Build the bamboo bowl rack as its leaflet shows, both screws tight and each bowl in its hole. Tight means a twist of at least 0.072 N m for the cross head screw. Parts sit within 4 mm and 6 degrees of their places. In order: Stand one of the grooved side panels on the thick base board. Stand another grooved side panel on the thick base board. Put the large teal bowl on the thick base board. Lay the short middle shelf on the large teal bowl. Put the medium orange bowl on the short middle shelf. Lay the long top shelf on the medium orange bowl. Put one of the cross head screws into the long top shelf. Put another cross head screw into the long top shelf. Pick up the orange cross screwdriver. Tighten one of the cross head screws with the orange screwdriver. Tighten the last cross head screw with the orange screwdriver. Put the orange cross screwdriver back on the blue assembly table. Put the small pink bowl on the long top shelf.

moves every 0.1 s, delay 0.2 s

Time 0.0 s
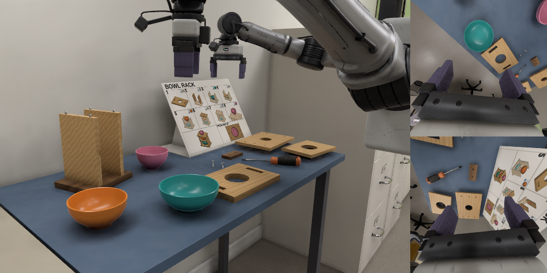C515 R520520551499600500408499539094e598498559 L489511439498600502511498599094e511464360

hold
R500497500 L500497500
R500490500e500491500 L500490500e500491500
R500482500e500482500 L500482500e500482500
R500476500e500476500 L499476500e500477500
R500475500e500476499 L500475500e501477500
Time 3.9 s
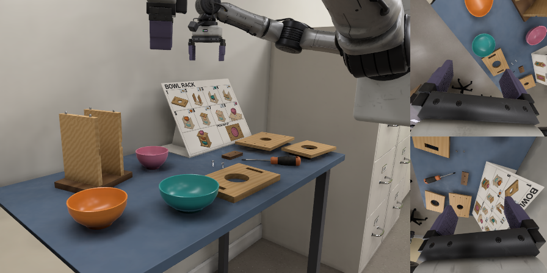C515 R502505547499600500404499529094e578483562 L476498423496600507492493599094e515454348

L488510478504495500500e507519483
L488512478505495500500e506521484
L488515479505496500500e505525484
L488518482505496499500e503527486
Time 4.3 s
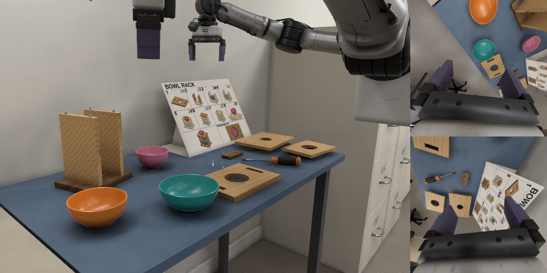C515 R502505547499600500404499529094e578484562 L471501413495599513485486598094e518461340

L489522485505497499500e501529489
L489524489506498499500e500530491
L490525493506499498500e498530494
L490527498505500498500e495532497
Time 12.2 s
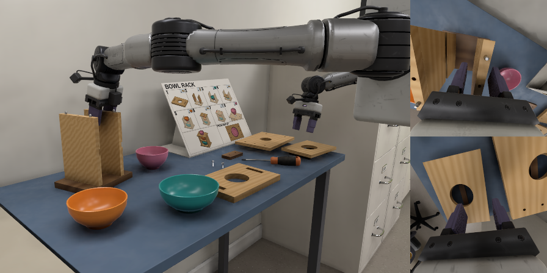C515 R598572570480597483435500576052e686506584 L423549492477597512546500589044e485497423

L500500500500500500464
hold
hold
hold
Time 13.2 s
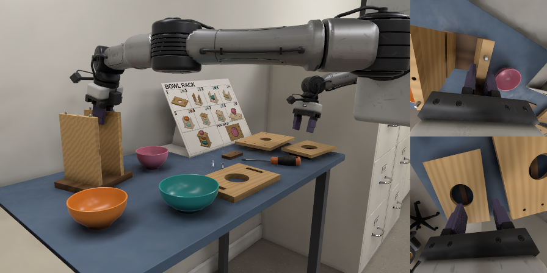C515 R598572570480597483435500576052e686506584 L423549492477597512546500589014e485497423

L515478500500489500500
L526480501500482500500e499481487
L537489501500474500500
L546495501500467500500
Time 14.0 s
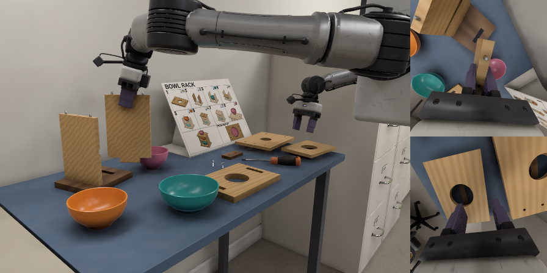C515 R598572570480597483435500576052e686506584 L445537493474596499494500600014e484487416

L554501502500461499500
L555502501500461499500
L556500502500462499500
L556501502499462499500
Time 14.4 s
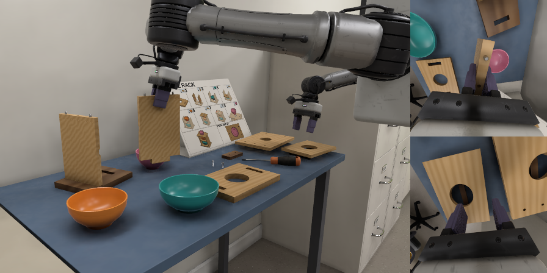C515 R598573570480597483435500576052e686506584 L468538493478596485442499581014e484485419

L555501502499461499500e503499515
L556501503500461500500
L556500503500462500500
L556501503500462499500
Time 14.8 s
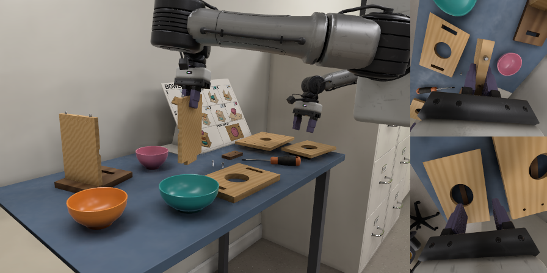C515 R598572570480597483435500576052e686506584 L491538494490596476407500537014e485486424

L556501504500461499500
L556501504500461499500e504501515
L555502504500463499500e504499514
L551503504500465499500e504499513
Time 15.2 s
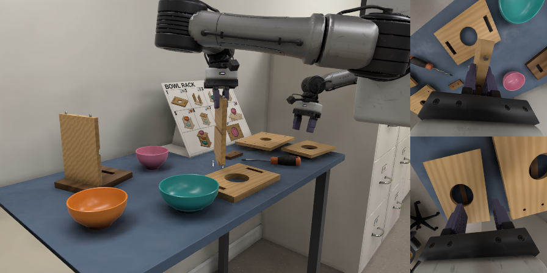C515 R598572570480597483435500576052e686506584 L515538495504597474402499482014e486487430

L542506504500471499500
L531509503500478500500
L519510502500487499500
L509508501500494499500
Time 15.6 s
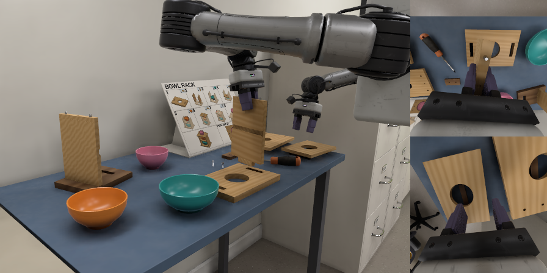C515 R598572570480597483435500576052e686506584 L536540496516597480422500437014e488486435

L503504500
L500501500
hold
hold
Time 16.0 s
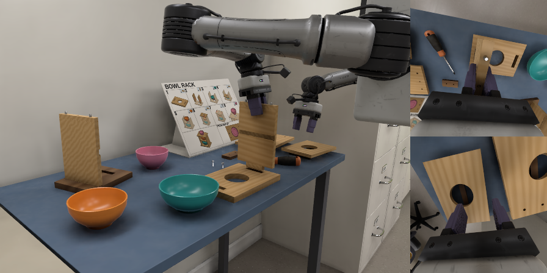C515 R598572570480597483435500576052e686506584 L541544497519597482431500428014e488489437

hold
L500500501
L500501502500499500500
L499503502
L499504502
L500504501
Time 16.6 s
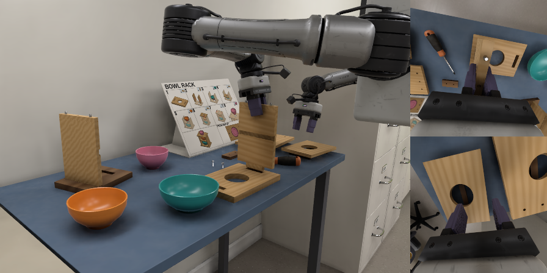C515 R598572570480597483435500576052e686506584 L541544497519597482431500427014e489489437

L500504500
L500504500
L500505500
L500505500
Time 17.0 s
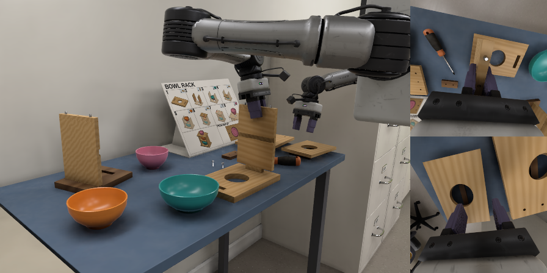C515 R598572570480597483435500576052e686506584 L541546497519597482431500427014e489490437

L500505500
L499504500
L500504500
hold
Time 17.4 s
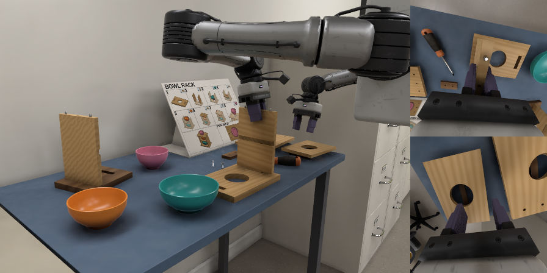C515 R598572570480597483435500576052e686506584 L541548497519597482431500427014e489492438

L500501500
hold
hold
L500499500
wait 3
L500500500500500500522
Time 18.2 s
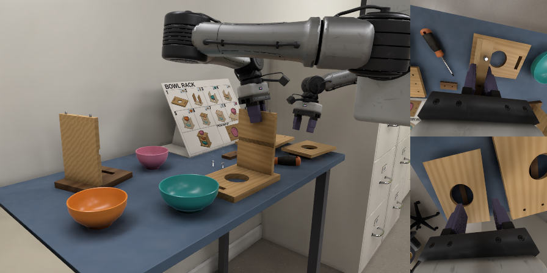C515 R598572570480597483435500576052e686506584 L541549497519597482431500427014e489492438

hold
hold
hold
hold
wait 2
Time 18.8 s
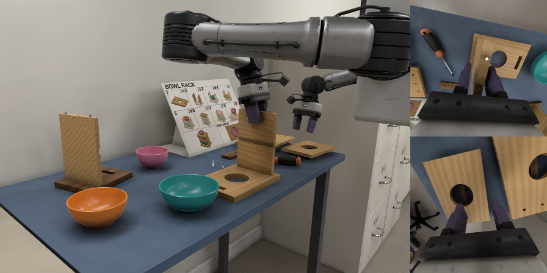C515 R598572570480597483435500576052e686506584 L541549497519597482431500427035e489492438

hold
hold
hold
L499496501
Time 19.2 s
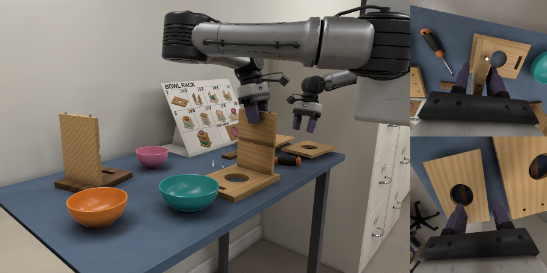C515 R598572570480597483435500576052e686506584 L541549497519597482431500427036e489492438

L498491502
L495483504501501500500
L492475504501502501500
L486470503504507503500
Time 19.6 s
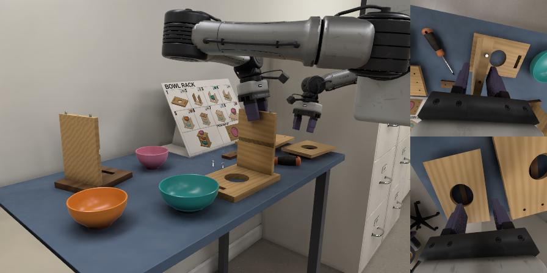C515 R598572570480597483435500576052e686506584 L540547498519597482431500427036e489491438

L478470501508513505508
L469473497512520508500
L461476493514526510500
L455479491513530512500e493488462
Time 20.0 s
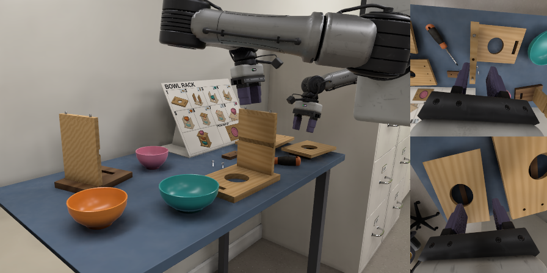C515 R598572570480597483435500576052e686506584 L533534499512599489422502438036e488485434

L451483490511533513500e494491460
L448486489509534514500e495495459
L447489488507535515500e496500459
L446491487504535515500e498502462
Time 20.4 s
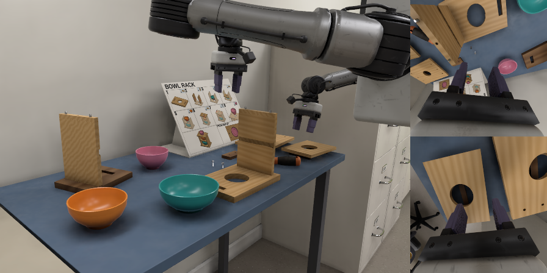C515 R598572570480597483435500576052e686506584 L516527496495600504404497473044e485480419

L445493487500535514500e500501467
L444495486496536512500
L444497486493536511500
L443499485491536511500
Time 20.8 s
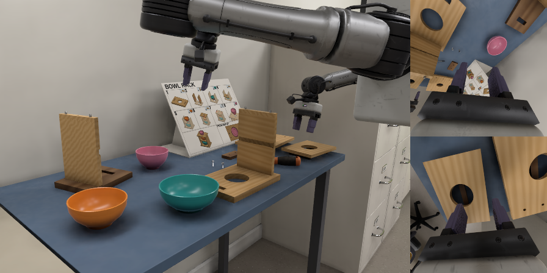C515 R598572570480597483435500576052e686506584 L489522490479596518408475529044e484480403

L443500485490536511500
L442503485489536509500
L443505485489536508500e500502496
L444506484488536506500e500500500
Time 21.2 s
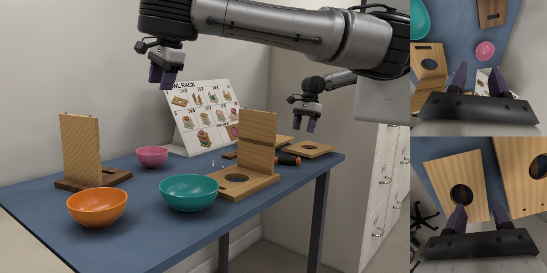C515 R598572570480597483435500576052e686506584 L465522483474595518441470575044e484482394

L444508484487536505500
L444511485488536505500
L445514486488536504500
L450516487489534504500
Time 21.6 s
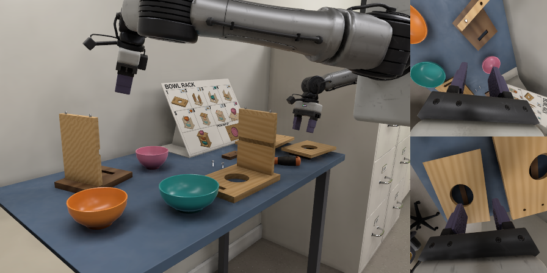C515 R598572570480597483435500576052e686506584 L441525476475596514490483598044e484483394

L457516490492530503500
L469513493494522502500
L481509496496515502500
L491505499
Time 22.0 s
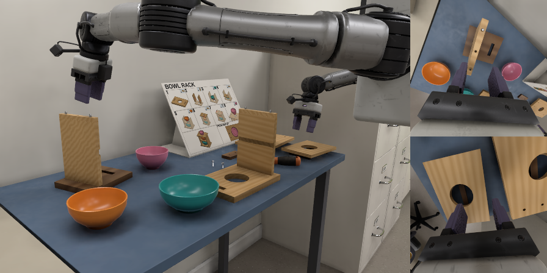C515 R598572570480597484435500576052e686506584 L420531471477597512536497593044e483487401

L497503500500502500500
hold
hold
hold
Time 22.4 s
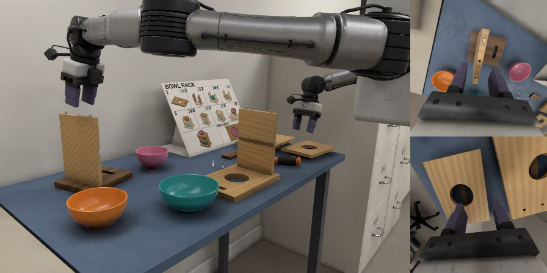C515 R598572570480597483435500576052e686506584 L417533470477597512545500589044e483489405

hold
L499503501
L498507501
L497514502
L496519503e501506505
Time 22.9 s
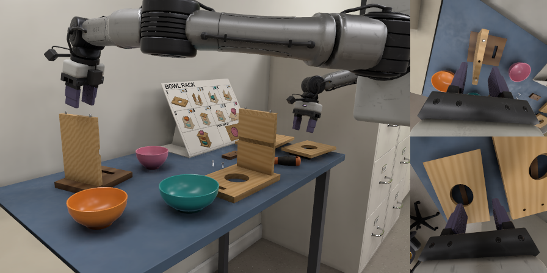C515 R598572570480597483435500576052e686506584 L416534470477597512545500589044e483489405

L495523503500501501500
L494523503
L495521503500500500500
L496517503
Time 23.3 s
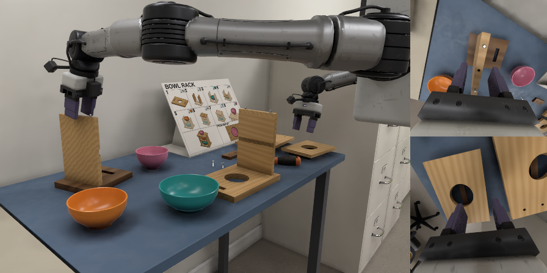C515 R598572570480597483435500576052e686506584 L415542471477597512546500589044e483492407

L497512501
L498507500
L499504500
hold
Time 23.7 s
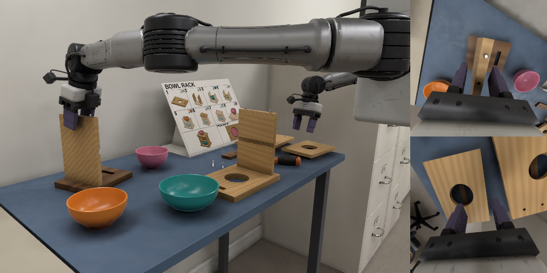C515 R598572570480597484435500576052e686506584 L413548472477597512545500589044e483496411

hold
L500499500500500500460
L500499500500500500460
L500500500500500500460
hold
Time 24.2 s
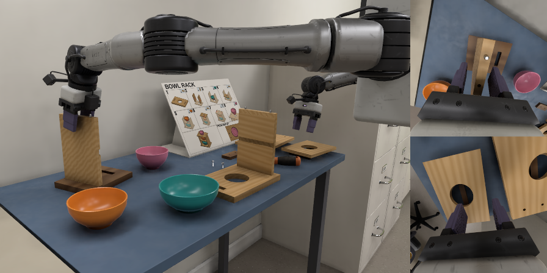C515 R598572570480597483435500576052e686506584 L413549472477597512545500589044e483497411

L500500500500500500460
hold
hold
hold
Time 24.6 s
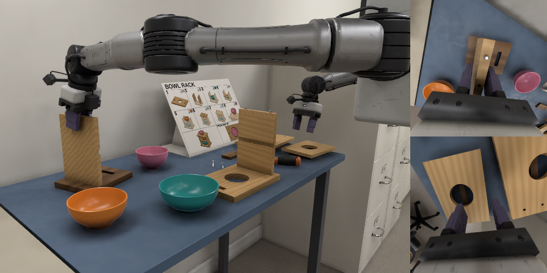C515 R598572570480597483435500576052e686506584 L413549472477597512546500589026e483497411

hold
hold
L500495500
L501490501
L502481502
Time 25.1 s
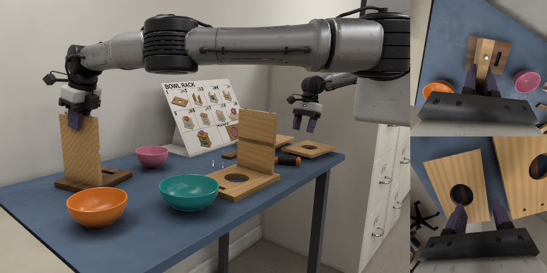C515 R598572570480597483435500576052e686506584 L413549472477597512546500589014e483497411

L504476504
L513476511500502500500
L523481517500503500500e500486495
L536489522500503500500e500487492
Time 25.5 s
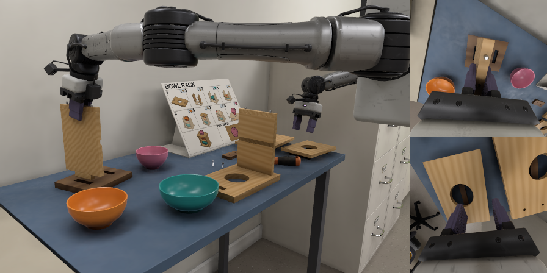C515 R598572570480597483435500576052e686506584 L414541474477597512546500589014e483494410

L546495523500504500500
L553500521500505500500
L556500516500505499500
L558501510500505499500
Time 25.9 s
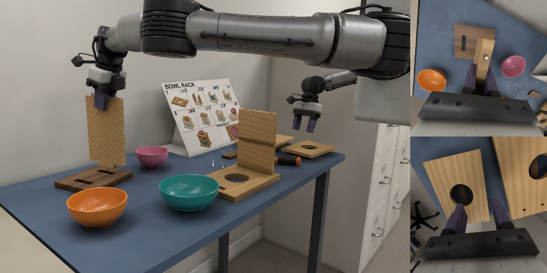C515 R598572570480597483435500576052e686506584 L431537483477596513551501586014e483489407

L559501506500505499500e501495486
L559501501500504500500e501495487
L559501497500504500500e501497487
L559501492500505499500e502496486
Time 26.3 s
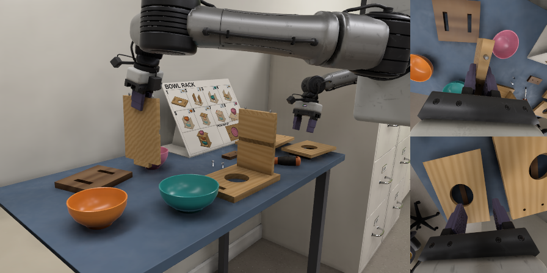C515 R598572570480597483435500576052e686506584 L453538487478596514556500583014e483488401

L559501488500505499500
L557500483500505499500
L555500478500505499500
L550502473500505500500
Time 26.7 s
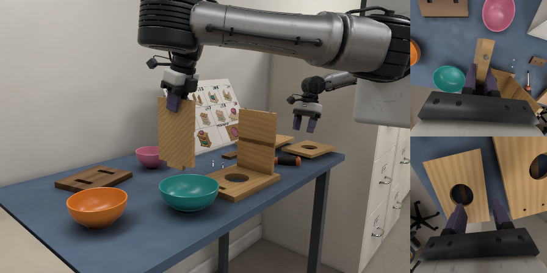C515 R598572570480597483435500576052e686506584 L481538483479596516562500578014e484486395

L545504470500504500500
L535507473500503499500e503502481
L524509478499503499500e503502487
L513510487
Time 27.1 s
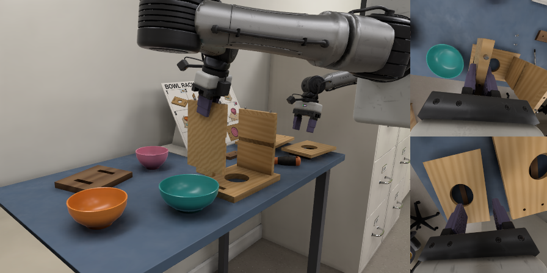C515 R598572570480597483435500576052e686506584 L502540471480596518567500574014e485487387

L506509494
L502504498
hold
hold
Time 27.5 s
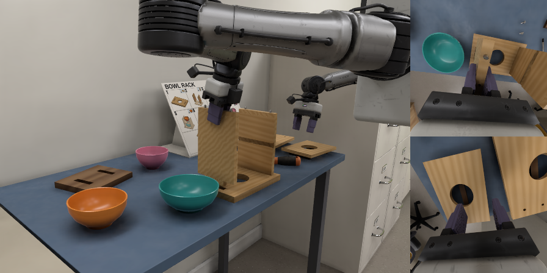C515 R598572570480597483435500576052e686506584 L507543466481597518569500573014e486489383

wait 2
L500500500
L500501499
L500503499
L500504499
L500504499
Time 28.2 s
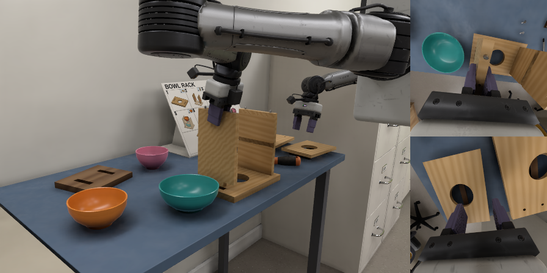C515 R598572570480597483435500576052e686506584 L507544466481597518569500573014e486489382

L500504500
L500504500
L500505500
L500505500
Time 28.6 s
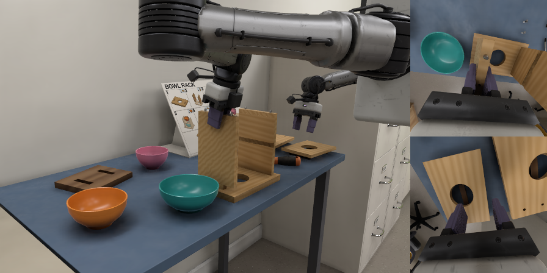C515 R598572570480597483435500576052e686506584 L507546466481597518569500573014e486490382

L500504500
L500504500
L500504500
hold
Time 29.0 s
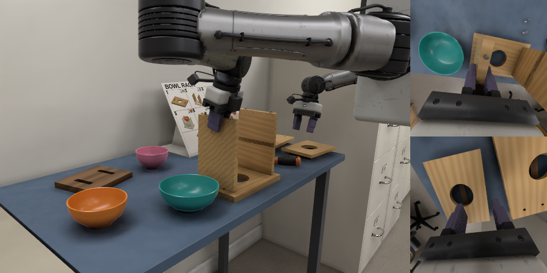C515 R598572570480597483435500576052e686506584 L507548466481597518569500573014e486491383

hold
L500499500
hold
hold
hold
L500500500500500500522
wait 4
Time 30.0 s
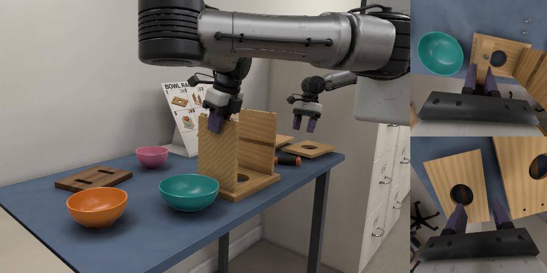C515 R598572570480597483435500576052e686506584 L507549466481597518569500573014e486492383

hold
hold
hold
hold
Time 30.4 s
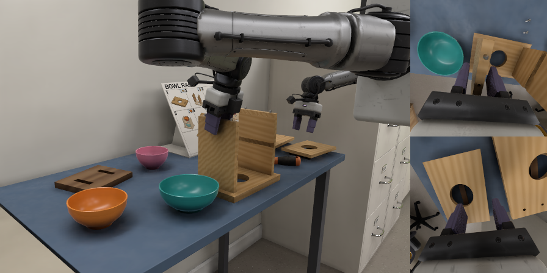C515 R598572570480597483435500576052e686506584 L507549466481597518569500573036e486492383

hold
L501496499
L502490498
L503480496
L503472495500498499500
L500464495499493497500
L493462495498487495500
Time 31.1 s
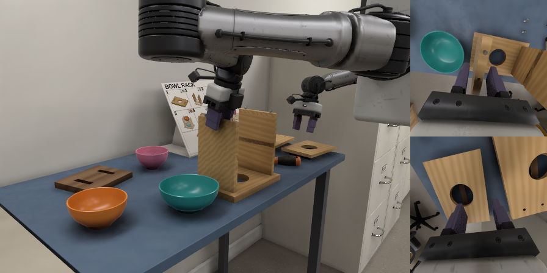C515 R598572570480597483435500576052e686506584 L508546465481597518569500573036e486490382

L478466495496481493500
L465476495495475491500
L455492495494472491500e501495498
L451508495493471492500
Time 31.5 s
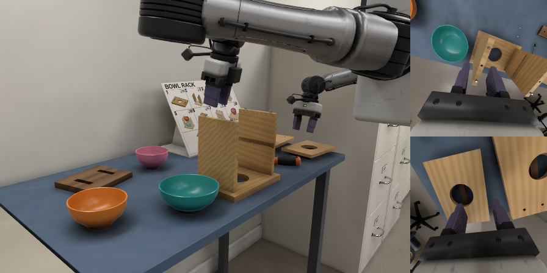C515 R598572570480597483435500576052e686506584 L504529463485598512554498584036e487483379

L458527496492470493500
L471542497492470495500
L484553497491471496500
L493559498490471497500e494521518
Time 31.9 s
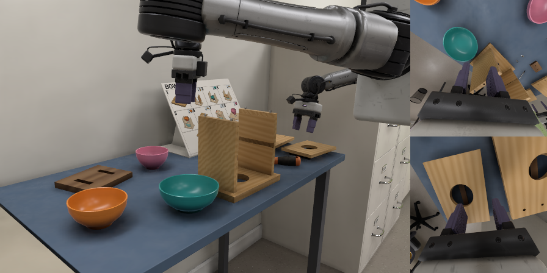C515 R598572570480597483435500576052e686505584 L485532461496600498514503599036e487484380

L498559498490473497500e495519519
L500551499491477498500
L500537499494483499500
L500524499496488499500
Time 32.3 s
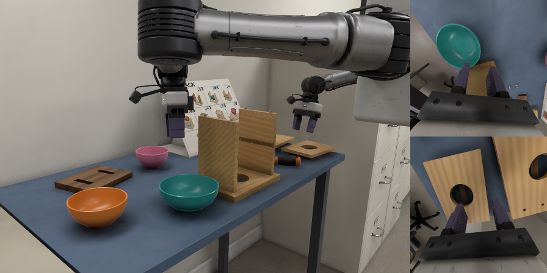C515 R598572570480597484435500576052e686506584 L481555460506599484473517595036e484492388

L500513499
hold
hold
hold
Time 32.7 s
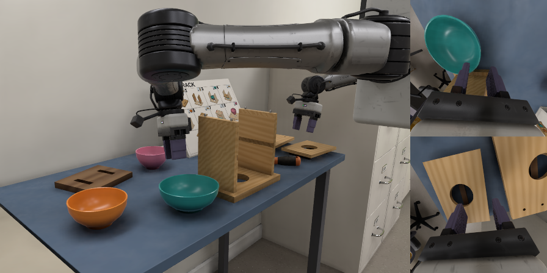C515 R598572570480597484435500576052e686506584 L481567459511597478456524586036e484498392

hold
L500503500
L500508499500499500500
L501514497
L502519496
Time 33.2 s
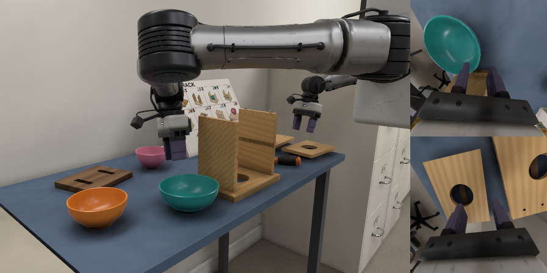C515 R598572570480597483435500576052e686506584 L481568459511597479456524587036e484498392

L502522495
L502523495
L502521496
L502517496
